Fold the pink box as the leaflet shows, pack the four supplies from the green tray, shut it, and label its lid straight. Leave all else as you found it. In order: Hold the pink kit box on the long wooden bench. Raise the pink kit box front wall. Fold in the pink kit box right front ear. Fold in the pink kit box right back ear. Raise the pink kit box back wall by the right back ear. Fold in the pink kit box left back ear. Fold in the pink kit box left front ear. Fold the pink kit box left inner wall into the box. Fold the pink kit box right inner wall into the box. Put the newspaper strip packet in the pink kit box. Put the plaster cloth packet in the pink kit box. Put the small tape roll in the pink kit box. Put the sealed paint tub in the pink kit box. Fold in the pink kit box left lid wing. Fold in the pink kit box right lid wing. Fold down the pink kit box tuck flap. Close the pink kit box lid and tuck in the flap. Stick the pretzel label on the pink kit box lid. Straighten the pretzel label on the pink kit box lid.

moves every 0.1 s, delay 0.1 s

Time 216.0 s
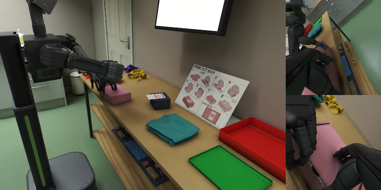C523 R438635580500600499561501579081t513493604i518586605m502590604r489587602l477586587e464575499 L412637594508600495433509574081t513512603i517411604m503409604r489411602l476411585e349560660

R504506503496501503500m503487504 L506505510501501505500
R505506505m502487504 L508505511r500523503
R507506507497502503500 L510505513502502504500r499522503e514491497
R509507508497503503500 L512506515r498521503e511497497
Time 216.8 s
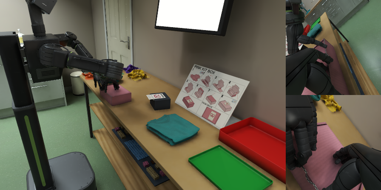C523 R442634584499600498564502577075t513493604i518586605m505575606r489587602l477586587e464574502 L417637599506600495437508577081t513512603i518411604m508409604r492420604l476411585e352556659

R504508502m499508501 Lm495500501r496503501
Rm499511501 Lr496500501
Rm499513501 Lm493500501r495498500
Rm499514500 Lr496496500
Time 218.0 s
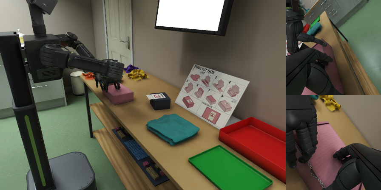C523 R443635585499600497565503576081t513493604i518586605m503591604r489587602l477586587e464574502 L419638600505600495437507577081t513512603i517410604m500409604r486406601l476411585e353557659

R501498500t500512500i500489500m501492501r500491500l500493504 L501491502t500490502i500509501m503509501r504513501l501508504
R501489500t500513500i500487500m501488501r500489500l500491504e503487501 L500481503t500489502i500512501m503511501r503515501l501508504
R501478499t500511500i500490500r500489500l500490503e505476501 L498470508500498501500i501509500m502511501
R500469495t500511500i500489500m500490500r500489500l500488501e506467500 L497464514500496500500t500491500i501510499m500513500r500509500l500502501
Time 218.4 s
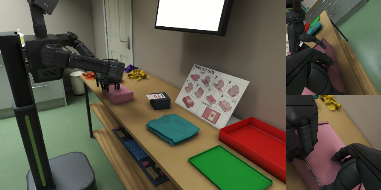C523 R444634585497600496565505576061t513505604i518574605m504583605r489577602l477577591e464573502 L419635601503600496436505577070t513503605i517422606m503418605r489419602l477418589e353556659

R502468489t500507500i500489500m500490500r500488500l500489500e506467493 L498467527500490499500t500489500i500510500m500512500r500512500l500504502
R505473484t500507500i500495500m500488500r500490500e505468488 L503472540499484498500t500490500i500511500m500512500r500512500l500509502
R508478481i500496500m500488500r500495500l500499499e504469483 L507477551498479498500t500490500i500505500m500510500r500511500l500514502
R509480479t500503500m500490500r500497500l500499500e503474478 L510480557498476498500t500491500i500505500m500505500r500505500l500513501
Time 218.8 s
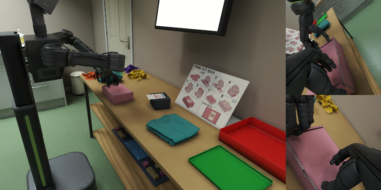C523 R445624582497600496565505576041t513514604i518564605m504570605r490564602l477564592e466564501 L419625610505600496428507569045t513491605i518434606m503433605r489432602l477426592e344551661

R510481478t501507499i500494499m500500499r500499500e501481476 L510481559498475498500t500500499m500501500r500504500l500506500
R508483479t500499500i500499500m500501500l500499500e500486477 L509483555499477498500t501487498i500511499m500504499l500503500
R506488485t500503500i500499500m500499500 L506487538499483498500t500498500i500501500m500502500
Rt501513497i500494499m500493500 Lt500490499i500505499m500504500
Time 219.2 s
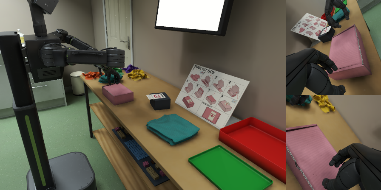C523 R448619576497600496564505576033t513518604i518560605m504567605r490562602l477564592e467557494 L422619628508600495413510549030t513482604i518441605m503438605r489437602l477436592e334550661

Rt500499500i500501500m500498500 L501497508t499503500i500496500m500499500
Rm500498500 Lm500499500
hold
Ri500502500
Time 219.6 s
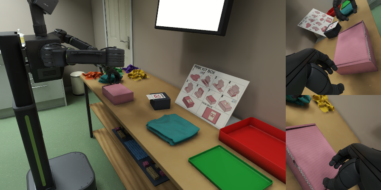C523 R448618575497600496564506576030t513519604i518560605m504562605r490562602l477564592e467555491 L423618631509599495411511544031t513482604i518439605m503438605r489437602l477436592e332550661

Rt500499500
hold
R499499498
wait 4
R501500502502500499500
R504500507505501498500e500510499
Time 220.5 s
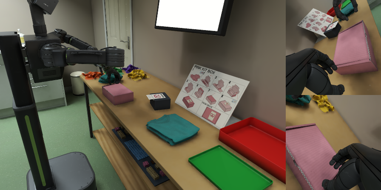C523 R448617575497600496564506576033t513517604i518562605m504562605r490562602l477564592e467555491 L423618631509599495411511544033t512483604i518438605m503438605r489437602l477436592e332550661

R509500515510502495500e499522499
R515499522516504493500e497533498
R523498527521506489500e495543495
R531497528525509486500e491553492
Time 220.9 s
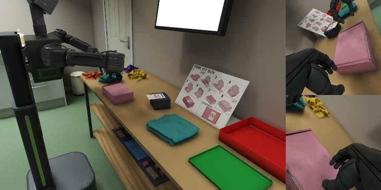C523 R451617580501600506566494575033t513517604i518562605m504562605r490562602l477564592e466560491 L423618631510599495411511544033t512483604i518438605m503438605r489437602l477436592e332550661

R539496524528513483500e486561489
R547495514530517480500e479567484
R553496501529521478500e472570480
R558499484527524475500e465569474
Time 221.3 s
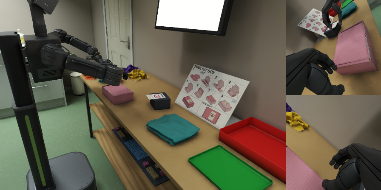C523 R464616589520592533571463560033t513517604i518562605m504562605r490562602l477564592e463577488 L423618631509599495411511544033t512483604i518438605m503438605r489437602l477436592e332550661

R558503467523526472500e459565471
R554507451518527470500e455559468
R546510440513527469500e452552467
R537512434508525470500e452544468
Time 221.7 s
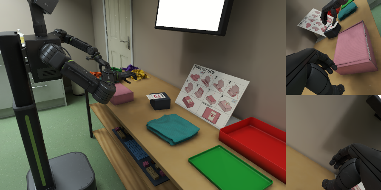C523 R482616580553573543569433528033t513517604i518562605m504562605r490562602l477564592e452596480 L423618631510599495411511544033t512483604i518438605m503438605r489437602l477436592e332550661

R526512433503522472500e454536469
R517512438499519474500e459527473
R509510447497515478500e465520477
R505508459496511483500e473513483
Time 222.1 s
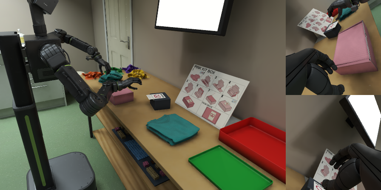C523 R492618561580552531551415511033t513517604i518562605m504562605r490562602l477564592e439608470 L423618631509599495411511544033t512483604i518438605m503438605r489437602l477436592e332550661

R501505472497507489500e482509489
hold
hold
hold
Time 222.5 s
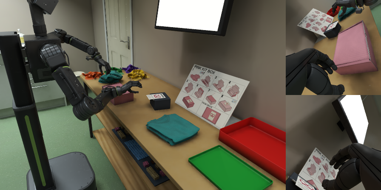C523 R493620552587543523542410511033t513517604i518562605m504562605r490562602l477564592e432612465 L423618631509599495411511544033t512483604i518438605m503438605r489437602l477436592e332550661

hold
R501502499
R509513499
R518526499
R525535499
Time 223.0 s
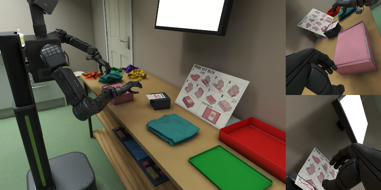C523 R494621552588542523541409510033t513517604i518562605m504562605r490562602l477564592e432612465 L423618631509599495411511544033t512483604i518438605m503438605r489437602l477436592e332550661

R528537501
R528532503
R526525506500500500500
R525515509
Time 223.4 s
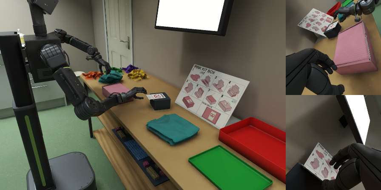C523 R502632552588542523541409510033t513517604i518562605m504562605r490562602l477564592e432614470 L423618631509599495411511544033t512483604i518438605m503438605r489437602l477436592e332550661

R522508511
R516503509
hold
hold
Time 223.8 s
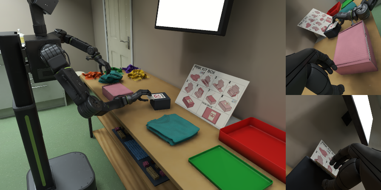C523 R509636555588542523541409510033t513517604i518562605m504562605r490562602l477564592e434615476 L423618631509599495411511544033t512483604i518438605m503438605r489437602l477436592e332550661

hold
hold
Rt500502500i500498500m500498500r500497500l500497500
Rt500505500i500496500m500496500r500494500l500495500
Ri500496500m500496500l500495500
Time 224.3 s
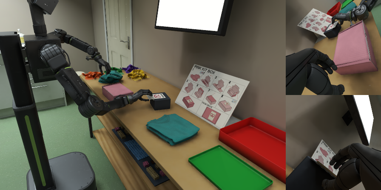C523 R510636556588542523541409510032t513517604i518561605m504561605r490562602l477563592e434615477 L423618631509599495411511544033t512483604i518438605m503438605r489437602l477436592e332550661

Rt500504500i500496500m500496500r500494500l500495500
Rt500504500i500496500m500496500r500494500l500495500
Ri500496500m500496500r500494500l500495500
Rt500504500i500496500m500496500r500494500l500495500
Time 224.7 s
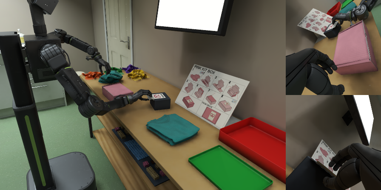C523 R510636556588542523541409510022t513522604i518556605m504556605r490554602l477556592e434615477 L423618631509599495411511544033t512483604i518438605m503438605r489437602l477436592e332550661

Rt500504500i500496500m500496500r500494500l500495500
Ri500496500m500496500r500494500l500495500
Rt500504500i500496500m500496500r500494500l500495500
Rt500504500i500495500m500495500r500495499l500495500
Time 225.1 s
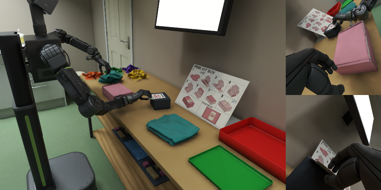C523 R510636556588542523541409510012t513527604i518551605m504551605r489547603l477550592e434615477 L423618631509599495411511544033t512483604i518438605m503438605r489437602l477436592e332550661

Rt500504500i500495500m500495500r500499499l500495500
Rt500504500i500495500m500495500
Rt499504500i500495500m500495500
Rt499504500i500500499m500501500
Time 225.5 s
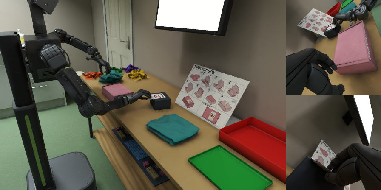C523 R510636556588542523541409510003t513531604i518546606m504546606r489545602l476544592e434615477 L423618631509599495411511544033t512483604i518438605m503438605r489437602l477436592e332550661

Rt500505500i500500499m500501499
Rt500503499i499495499m500497499l500496500
Rt501507497i499492498m500494498r500499500
Rt501510495i499489496m500493497r500498499
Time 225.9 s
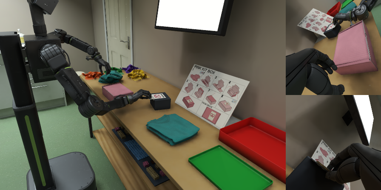C523 R510636556588542523541409510001t513534605i518547606m504547606r489545602l476543592e434615477 L423618631509599495411511544033t512483604i518438605m503438605r489437602l477436592e332550661

R499500499m500494497
Ri500492497m500495498
hold
hold
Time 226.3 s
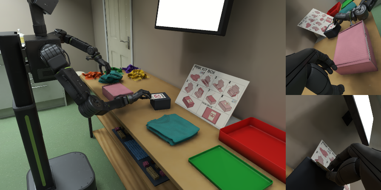C523 R510635556588542523541409510000t513534604i518545606m503545606r489544602l476540592e434615477 L423618631509599495411511544033t512483604i518438605m503438605r489437602l477436592e332550661

R495496498
R491491497
R486484496
R481477495e499495485
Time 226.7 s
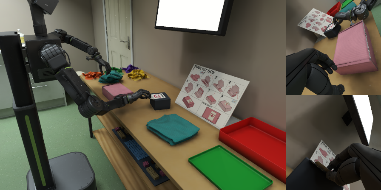C523 R510635556588542523541409510000t513534604i518544606m503545606r489544601l476540592e434615476 L423618631509599495411511544033t512483604i518438605m503438605r489437602l477436592e332550661

R478467494e500492482
R479460494e502491482
R481451495e503489482
R481443496e505488483 L501500499
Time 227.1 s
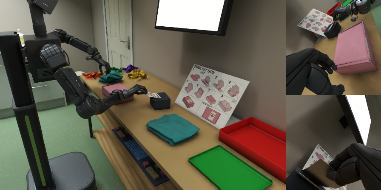C523 R503625554588542523541409510000t513535603i518543605m503544605r489543601l476540592e434613471 L423618631510599495411511544033t512483604i518438605m503438605r489437602l477436592e332550661

R476444503500499499500 L503499498
R470452510500497499500 L505499496501501500500
R460469522500494499500e491512508 L510500494
R451485532500492500500e484520517 L514501492501502501500
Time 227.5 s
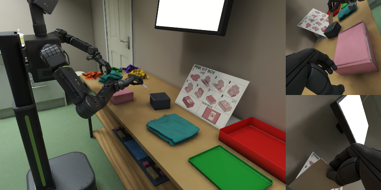C523 R496609555587542524541409511000t513535603i518543605m503544605r489543601l476540592e435610467 L424618631509599495411510544033t512483604i518438605m503438605r489437602l477436592e333550661

R444498540500491500500e480525524 L517501490501502501500
R441504543500490500500e480523528 L519501489501502501500
R439507545500490499500 L520500489500502501500
R438508545500489499500e470526532 L520500489500503501500
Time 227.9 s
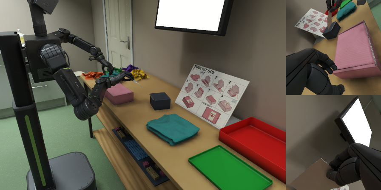C523 R479607567585543531540410515000t513535603i518543605m503544605r489543601l476540592e430616473 L429619628508600496412509546033t512483604i518438605m503438605r489437602l477436592e339549661

R438508546500489500500e468525533 L520500489
R438508546501489500500e469521533 L520501489501503501500
R438508546501489500500e474516534 L520501488
R441508544501489500500 L519501489501502500500
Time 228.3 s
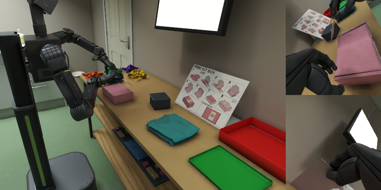C523 R460610582581542541538409519000t513535603i518543605m503544605r489543601l476540592e421624483 L436619625506600496413508549033t512483604i518438605m503438605r489437602l477436592e347549660

R457506532500492500500 L514500491
R474503518 L508500495501501500500
hold
hold
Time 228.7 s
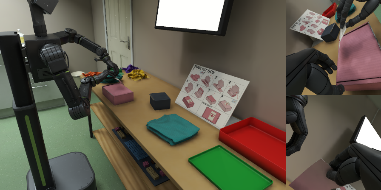C523 R447612592578542547536409522000t513535603i518543605m503544605r489543601l476540592e414627491 L440619623506600496414507550033t512483604i518438605m503438605r489437602l477436592e353549659

Rt501508498i499492497
hold
R501501499 L500499498
R504508501500504500500 L504501494502500503500
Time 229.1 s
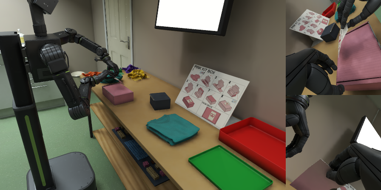C523 R446612592577542547536409522000t513535604i519543605m503544605r489543601l476540592e414627491 L440620623506600497414507550033t512483604i518438605m503438605r489437602l477436592e353549659

R506516503500508499500e487505513 L509504490504500506500
R505520502500509499500e482506512 L510505488
R501521500500506500500e481506507 L509506488502500504500
R494523495e484504498 L508507487
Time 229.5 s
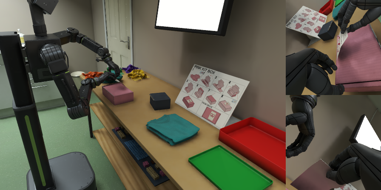C523 R448617593581542542537409520000t513535604i519543605m503544605r489543601l476540592e411628494 L442621621501600499414501551033t512483604i518438605m503438605r489437602l477436592e358548658

R487527491 L509510483
R484531489 L510513480
R484533490e485503491 L510514480
R489525492e487502494 L508511485
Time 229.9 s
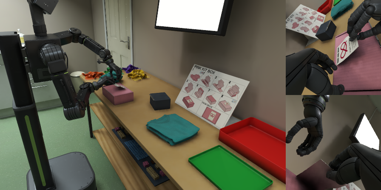C523 R445625591581542541537409519000t513535604i519543605m503544605r489543601l476540592e407629492 L445624616500600500414500551033t512483604i518438605m503438605r489437602l477436592e364548656

R493515495
R497506498
hold
hold
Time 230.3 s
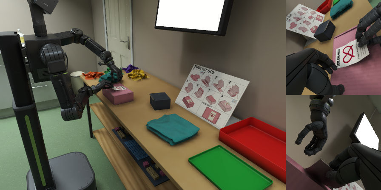C523 R442630589581542541537409519000t513535604i519543605m503544605r489543601l476540592e403630491 L447626614500600500414500551033t512483604i518438605m503438605r489437602l477436592e367549654

hold
L504500490
L509500482e518495490
R499499499500499500500 L514501475e525496486
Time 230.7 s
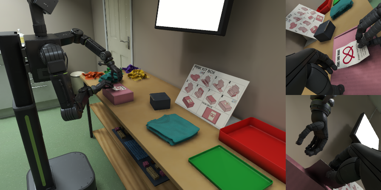C523 R442630590581542541537409520000t513535604i519543605m503544605r489543601l476540592e403630491 L448626613500600500414500551033t512483604i518438605m503438605r489437602l477436592e368549654

L516502472
L516504471
L516507471
L515510473
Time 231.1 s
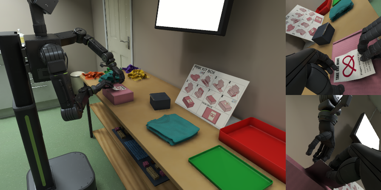C523 R442630589581542541537409520000t513535604i519543605m503544605r489543601l476540592e403630491 L453628605500600500414500551033t512483604i518438605m503438605r489437602l477436592e375548650

L513514477
L508517484
L504519490
L501518495
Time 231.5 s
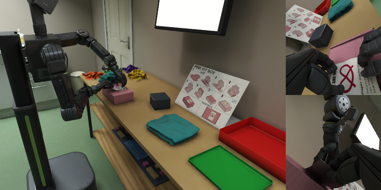C523 R442630589581542541537409520000t513534604i519543605m503544605r489543601l476540592e403630490 L457632598500600500414500551033t512483604i518438605m503438605r489437602l477436592e382551645

L500516498
Rt501510496 L499513500
Rt501513495i498492497m501496498 Lt499498501
Lt500495500i500502500m500501500
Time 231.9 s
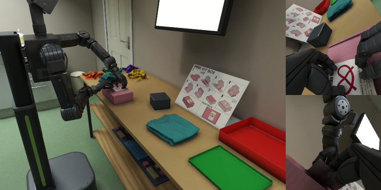C523 R442630589581542541537409520000t513532605i518542605m503543605r489543601l476540592e404630491 L457634597500600500414500551034t513485604i518438605m503438605r489437602l477436592e383553644

Lt500487499i500505499m500503500
Ri500494498m500498500 Lt501480496i500509498m500505499
L498510501500500500500t501479495i500509498
Rt501511496i500496498 L499510500t501484497i500504500m500503500
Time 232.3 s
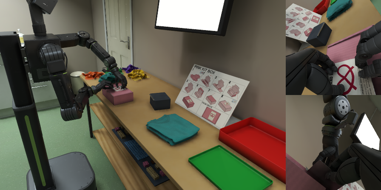C523 R442631590581542541537409520000t512532605i518542605m504543605r489544601l476540592e404630491 L457635597500600500414500551024t513480603i518445604m503441604r489437602l477436592e384553644

R500497499t500504499i499498499m500500499 Lt500495500i500500501r500505500l500506500
R500496500t500501500i499500500m500501499r500501500l500501500 Lt500503502i500495502m500497502r501500500l501500500
R500495500t500500499i500503501m500502500l500502500 Lt499515503i500487503m500492503r500499500l500499500
R500495500t500500499i500506501m500503500r500503500l500503500 Lt499518503i500485503m500491503r500498500
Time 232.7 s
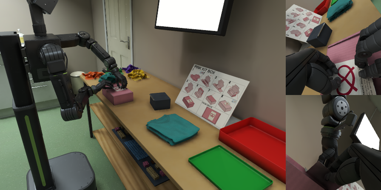C523 R442630589581542541537409520000t513529606i517541605m504543605r489544601l476540592e404630491 L458635597501600500414501551010t514469601i518449603m503444603r490439602l477438592e384554644

R500496500t500500499i500504500m500504500r500503500l500503500 Lt499520503i500483503m500490504
Rt500498499i500508500m500507500r500506500l500505500 Lt499520503i500483503m500490504
Rt500496499i500510500m500509501r500509501l500514500 Lt499519503i500483503m500490504
Rt500496498i500510499l500512500 Lt499517502i500484502m500490503
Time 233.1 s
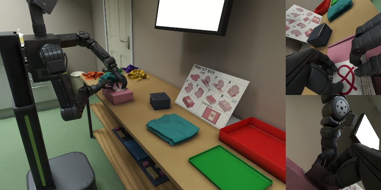C523 R443629590581542541537409520011t512524605i517546606m504548605r489549601l477545592e404630491 L457634597501600499414501551026t513479603i517441605m503441604r489438602l477436592e383554644

R501500500m500505500 L501500500500500500500t499516501m500490503
Rt501500499l500504500 Li500487500m500491502
Rt501502499 L501501500t499509500
Rt501503500i501501500 Lt500494500i500496500
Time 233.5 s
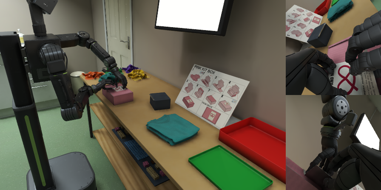C523 R443629590581542541537409520022t512520604i517554605m504555605r489555602l476556592e404630491 L458634597501600499414501551049t512495605i517429606m504438605r489438602l477436592e383553644

Lt500489500i500507500
Rt501503500 Lt501489500i500511500
R499499499 L498503499i500510499
R498497499t501503500 L497508499501500502500t500496499
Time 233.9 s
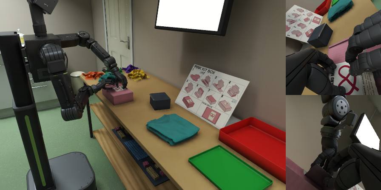C523 R443629590581542541537409520021t512521604i518555605m504555605r489555602l476557592e404630491 L458634597501600499414502551038t512486605i517435606m504436605r489438602l477436592e383553645

R498495498 L496512500t500497499m499495502
R498494499 Lt500496499
R498495498 L497512500
R496496497t501506499 Lm500497502
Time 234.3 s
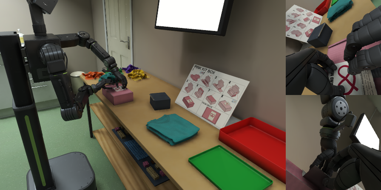C523 R443628590581542541537409520023t513519605i518555605m504555605r489555602l476557592e404630491 L457634597501600500414501551036t512485604i517438605m503436605r489438602l477436592e383554644

R493497496 L499512501t501496500m500497503
R493499495t499501500 Lm500498503
R492499495 L500512501
R491499494 L500512502t501495500i501501501m500498503
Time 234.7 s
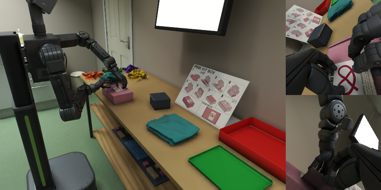C523 R440627588581542541537409520018t513524604i518555605m504555605r489555602l476557592e403630490 L457634597501600500414501551035t512485604i517438605m503436605r489438602l477436592e383554644

R489498493 Lm500498503
R485497490e484501490 Lt501494500m500498503
R481495486e477501486 L499512502t501494499m500498503
R476493480e475500479 Li500499500
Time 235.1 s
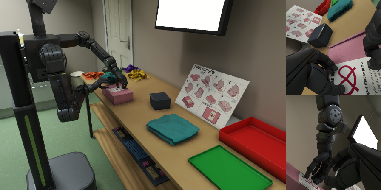C523 R436626586581542541537409520018t513524604i518555605m504555605r489555602l476557592e401630488 L458634597502600500414502551032t513483605i518440606m504437605r489438602l477436592e383554644

R477490474 L498509502t500500499i500498500
R483490470 L498502502t499503500
R491491468 L495496501t499504501i500497500
R498492468499500502500 L490491497
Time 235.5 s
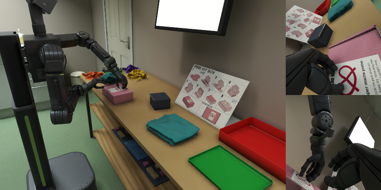C523 R430623578581542541537409520018t513524604i518555605m504555605r489555602l476557592e394630481 L458634597502600500414502551031t513481604i518439605m504438606r489438602l477436592e383554644

R502492467498500504500 L481489491i499500500m499498502
R504492465496500507500 L469488482501500500500i500501500m499500500
R504492465495500508500 L462490477m500502498
R504493471495500508500 L464496478501500499500m500503498e487504510
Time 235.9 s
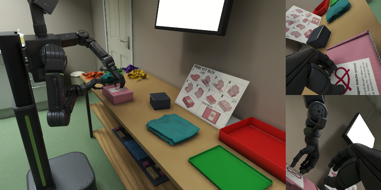C523 R431621568578547541542412523018t513524604i518555605m504555605r489555602l476557592e394627470 L452631595500600500414500551034t513484605i518438605m503435608r489438602l477436592e381552646

R503495479496500506500e501492481 L472503483m500502498e491508506
R502497488e501496490 L483510490m500501499e496510503
R500499494499501502500e500500496 L491514494500500500500e499512500
Re500500499 L496515498
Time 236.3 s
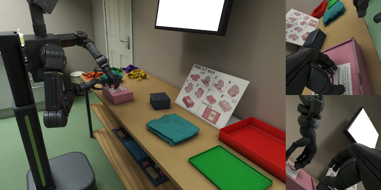C523 R432620561575554539547416526018t513524604i518555605m504555605r489555602l476557592e394624463 L444632590501600501414500551033t513484605i518438605m503438605r489438602l477436592e377554649

L498514499
R499500499
hold
Li500499500
